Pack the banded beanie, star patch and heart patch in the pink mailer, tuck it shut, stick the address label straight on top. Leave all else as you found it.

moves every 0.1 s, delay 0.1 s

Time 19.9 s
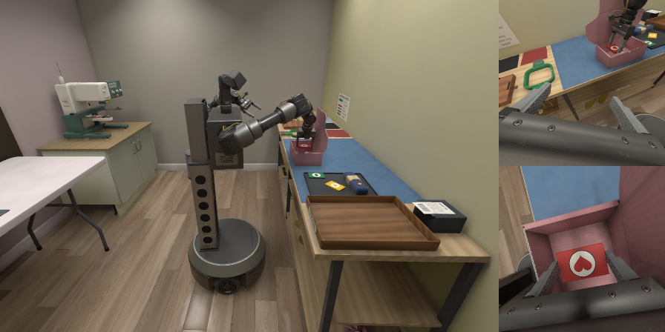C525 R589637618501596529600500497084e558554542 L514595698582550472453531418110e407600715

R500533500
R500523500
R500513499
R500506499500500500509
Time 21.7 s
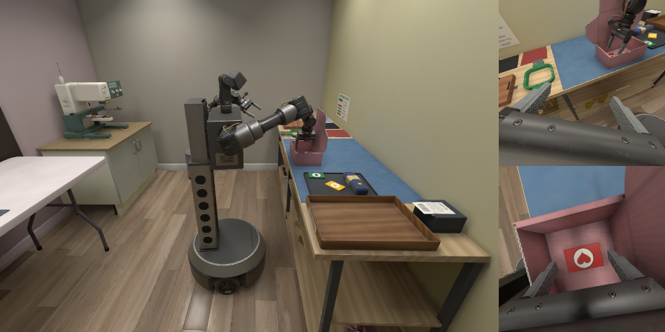C525 R589636617501596529600500497093e559555542 L514595698582550472453531418110e407600715

R500473472501505500500e497477469
R500485459501508500500
R499493450501510500500
R498499446501510500500
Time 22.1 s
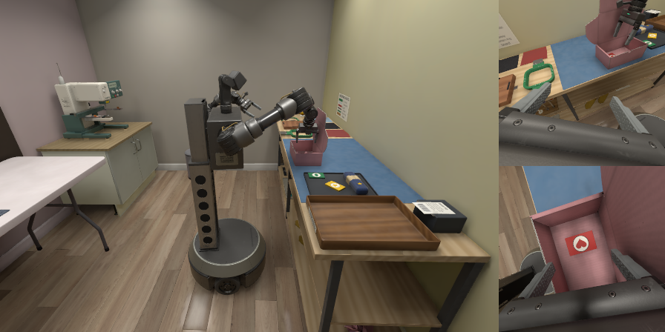C525 R589624603504595530599500487105e559545523 L514596698582550472453531418110e407600715

R498500445500510500500
R498500445500510500500
R498500445501511499500
R499501445501511499500
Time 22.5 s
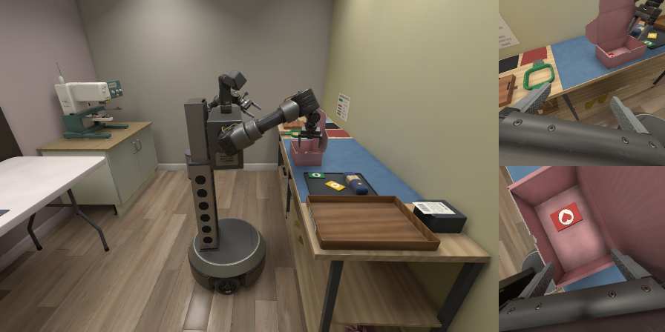C525 R589624583509595530597499474105e558544505 L514595698582550472453531418110e407600715

R501502444501511500500
R505505445501512500500e486503455
R508509447501513500500
R510511448501514500500
